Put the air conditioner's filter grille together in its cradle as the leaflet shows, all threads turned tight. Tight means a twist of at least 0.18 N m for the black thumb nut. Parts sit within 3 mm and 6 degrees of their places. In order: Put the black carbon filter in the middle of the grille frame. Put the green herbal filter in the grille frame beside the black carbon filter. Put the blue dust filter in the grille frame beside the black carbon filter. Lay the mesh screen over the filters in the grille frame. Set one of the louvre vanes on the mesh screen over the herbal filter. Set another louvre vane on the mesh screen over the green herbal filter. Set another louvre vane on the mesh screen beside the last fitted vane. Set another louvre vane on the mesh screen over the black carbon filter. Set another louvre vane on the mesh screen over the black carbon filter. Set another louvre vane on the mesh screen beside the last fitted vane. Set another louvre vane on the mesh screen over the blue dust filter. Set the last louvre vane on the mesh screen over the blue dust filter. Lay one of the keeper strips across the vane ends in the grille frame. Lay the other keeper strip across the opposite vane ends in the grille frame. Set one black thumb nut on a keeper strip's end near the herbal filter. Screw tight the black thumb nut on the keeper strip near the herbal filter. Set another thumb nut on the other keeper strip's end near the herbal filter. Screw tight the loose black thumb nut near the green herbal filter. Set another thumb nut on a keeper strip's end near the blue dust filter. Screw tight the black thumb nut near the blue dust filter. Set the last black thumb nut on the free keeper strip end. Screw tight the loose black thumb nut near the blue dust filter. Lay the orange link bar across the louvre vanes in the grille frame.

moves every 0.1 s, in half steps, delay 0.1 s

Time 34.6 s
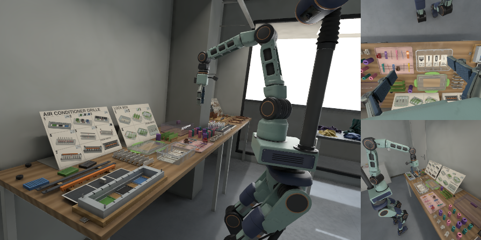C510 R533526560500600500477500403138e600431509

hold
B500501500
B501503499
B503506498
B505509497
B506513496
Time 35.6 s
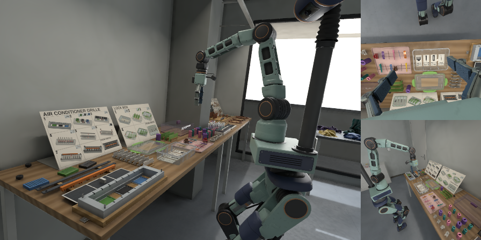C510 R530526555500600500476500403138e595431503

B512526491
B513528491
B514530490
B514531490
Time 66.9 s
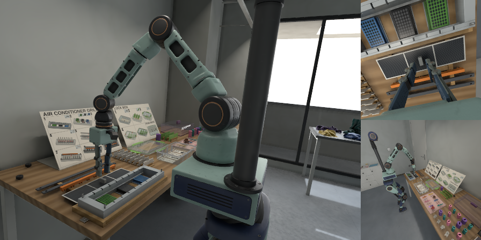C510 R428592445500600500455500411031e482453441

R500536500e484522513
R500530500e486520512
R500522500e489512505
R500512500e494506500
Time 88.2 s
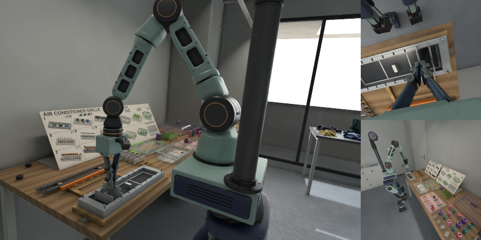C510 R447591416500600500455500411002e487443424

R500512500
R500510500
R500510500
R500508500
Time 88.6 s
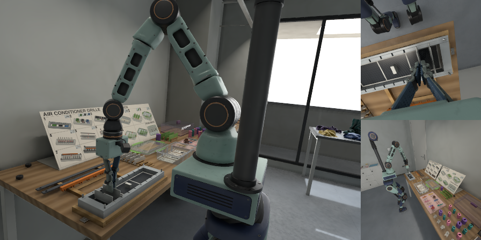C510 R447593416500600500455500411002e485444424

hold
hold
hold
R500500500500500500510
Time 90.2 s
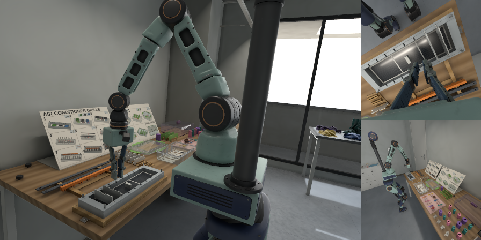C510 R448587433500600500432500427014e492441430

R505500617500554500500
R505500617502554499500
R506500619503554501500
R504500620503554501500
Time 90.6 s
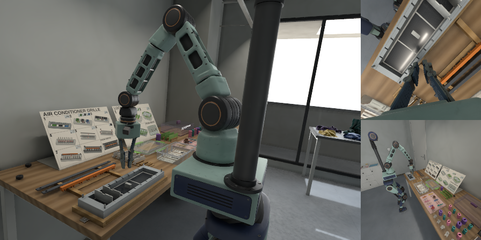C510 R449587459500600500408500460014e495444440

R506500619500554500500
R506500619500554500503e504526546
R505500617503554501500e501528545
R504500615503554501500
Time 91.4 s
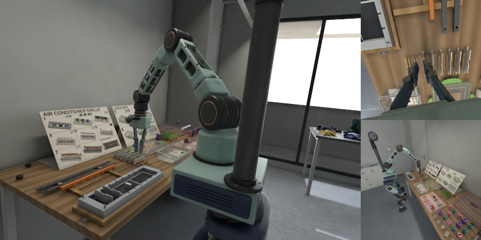C510 R452588507500600499407501536017e495457458

R501518523502518499500
R499516507502512499500
hold
hold
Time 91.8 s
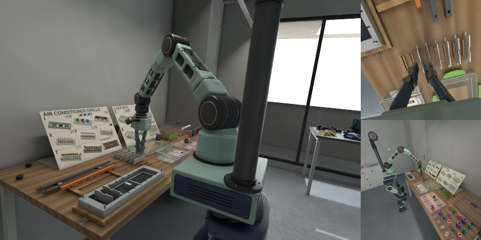C510 R452591511500600500413501549017e493461461

hold
R500508500
R502518499
R502530499
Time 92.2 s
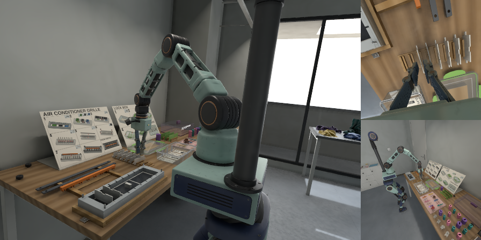C510 R453592511500600500413500548017e493461461

R500536500
R498530501501498502500
R500520500
R502512499
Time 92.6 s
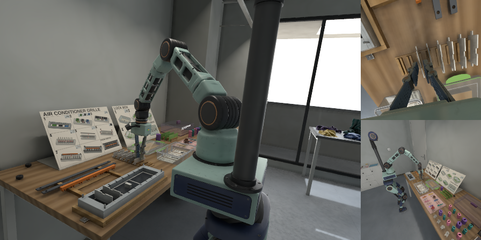C510 R453599511500600500412500548017e491465464

R500508500
hold
hold
R500500500500500500483
hold
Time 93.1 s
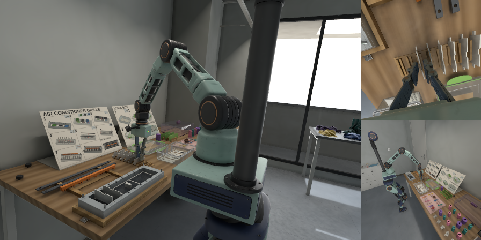C510 R453600511500600500412499548017e491466464

hold
hold
hold
hold
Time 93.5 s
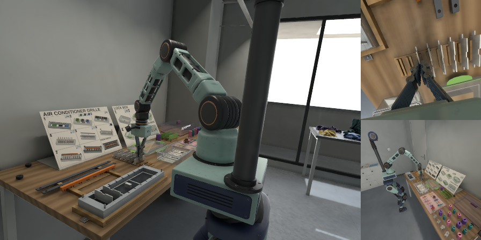C510 R453600511500600500412500548002e491466464

R500486500
R500470500
R501446497
R501430491499496498500
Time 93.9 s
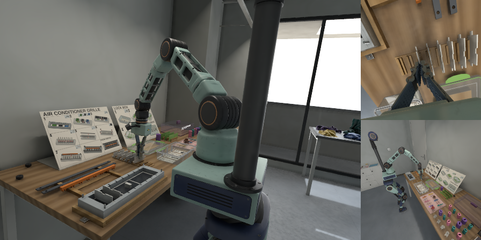C510 R453597511499600501412499548002e491464463

R500436463499482498500
R498456434500464500500e526452463
R499478409500452500500e523456462
R499492399499448498500e515464463
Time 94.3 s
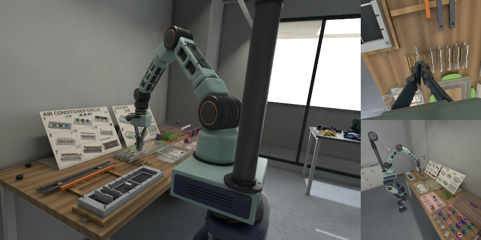C510 R452584504499600501406499535002e496454456

R498500390499444498500
R499500392499444498500
R500500392497444499500
R499500392497444499500
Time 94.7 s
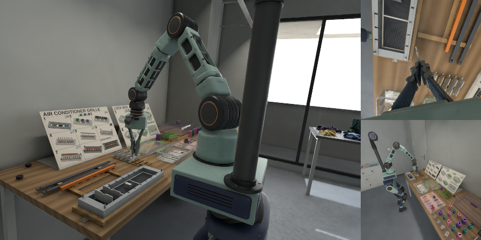C510 R452583481500600501400500494002e498446447

R499500394499444498500
R499500394499444498500
R499500392498444501500
R499500392498444501500
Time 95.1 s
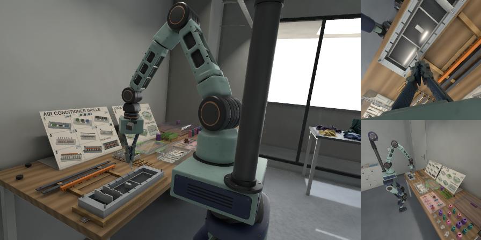C510 R451583457500600501412501453002e499441438

R501500393499444498500
R499502394499446498500
R499512409499454498500
R499520429497464499500
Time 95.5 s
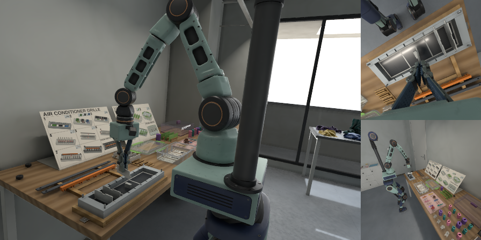C510 R451583434500600501439501421002e497439429

R498526460498478501500
R500526485
R501516497
hold
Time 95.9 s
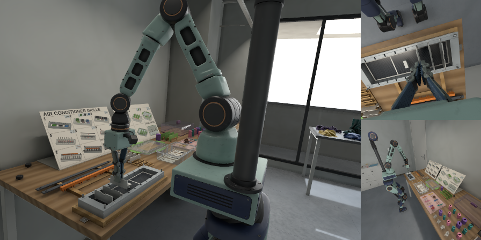C510 R451588424500600501455501411002e492441427

hold
R500500500
R500502500
R500506500
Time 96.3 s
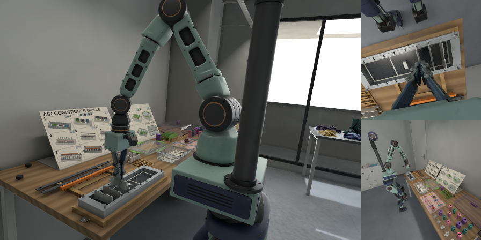C510 R451589424500600501454500411002e492441427

R500510500
R500512500e490508506
R500510500502500499500e492508506
R500510500e490506502
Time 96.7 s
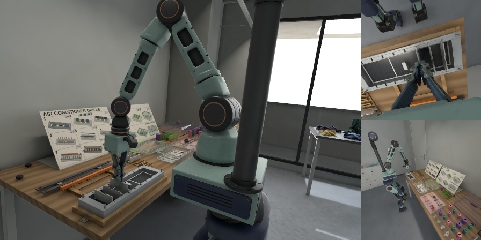C510 R451591424500600501454501411002e490442428

R499510498e488506498
R500512500e488506498
R500512500e491508499
R500508500e493506499
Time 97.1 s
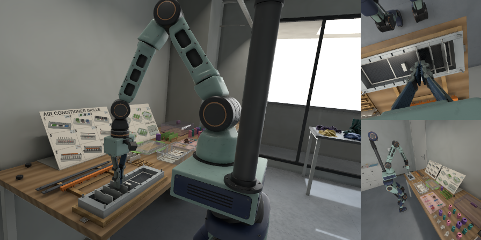C510 R451594424500600501455501411002e487444428

Re496502500
hold
hold
hold
R500500500500500500510
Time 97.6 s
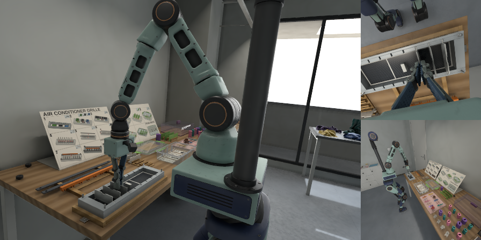C510 R451594424500600501454501411002e487444428

R500500500500500500508
hold
hold
R500494500
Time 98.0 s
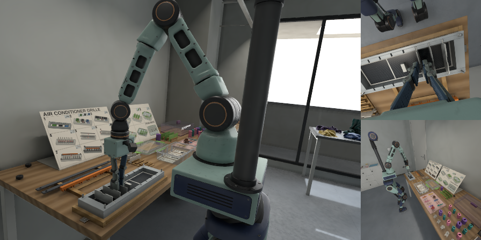C510 R451594424500600501454501411014e487444428

R500482500
R499472509500504500500
R500468526500512500500
R497474551500524500500
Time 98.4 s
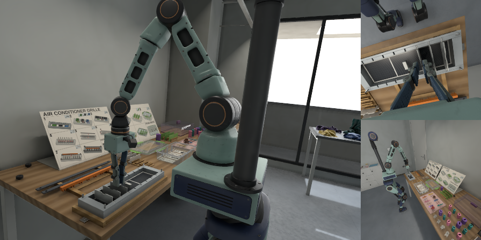C510 R451590425500600502452502412014e490442428

R492486581498538501500
R492496605498550501500
R493502618500556500500
R492500620500558500500
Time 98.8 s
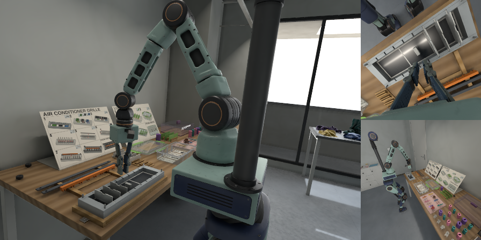C510 R450587444500600500427501431014e495442435

R492500622500558500500
R491500625501560502503
R490500623501560502500
R491500625503560501500
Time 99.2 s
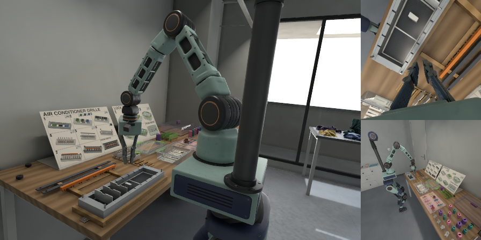C510 R448587471500600500405500469017e495447445

R493500624502560499500
R492500620500558500500e493540546
R492500620501556502500
R494502611503554501500
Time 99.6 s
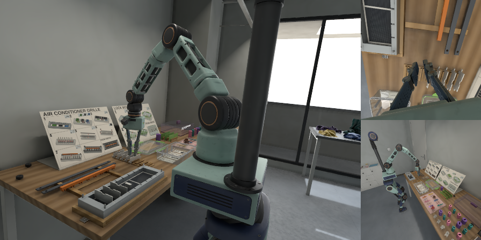C510 R447587497501600499401501514017e494455455

R494506589503546501500
R495512561503536501500
R498520531503524501500
R499518509503512501500
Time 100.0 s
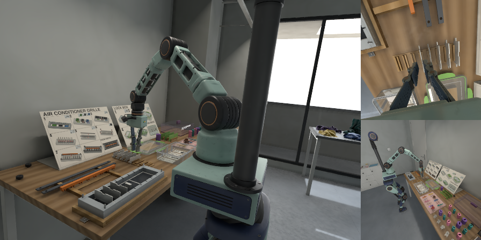C510 R446589515500600499411500545017e491464462

R498510501500506500500
R500502500500502500500
hold
hold
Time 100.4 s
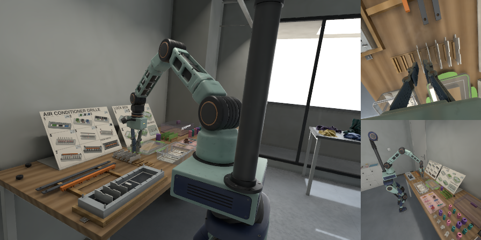C510 R446591515500600500413500548017e490466463

R500508500
R500518500
R500530500
R500534500
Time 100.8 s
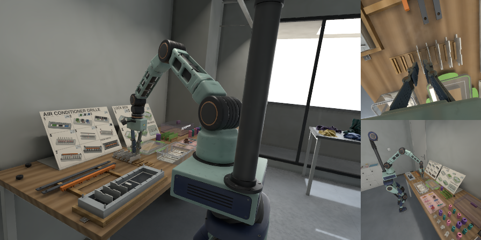C510 R446594515500600500412500548017e489467463

R500532500
R500522500
R500512500
R500506500
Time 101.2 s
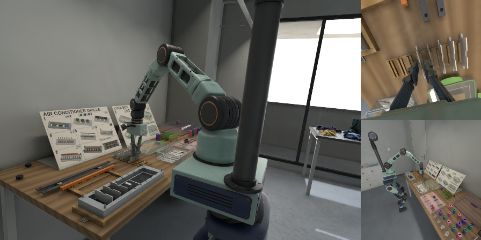C510 R446600515500600500412500548017e488470465

hold
hold
R500500500500498500483
hold
R500500500500500500500
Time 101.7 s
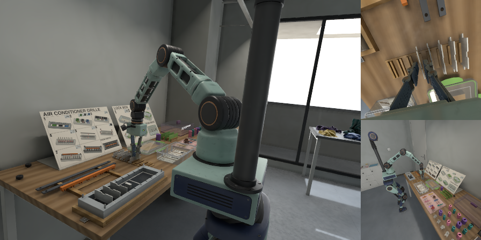C510 R446600515500600500412500548015e487471465

hold
hold
hold
R500488500
